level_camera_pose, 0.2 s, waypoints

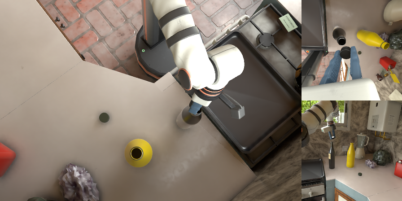R 117 676 111, -12 96 -27, -40 -29 -87, 31. Camera 1030, 0 98 19, 100 0 0
R529669278488596473460471413031

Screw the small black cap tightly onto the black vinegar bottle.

R531671278488596473460471413000
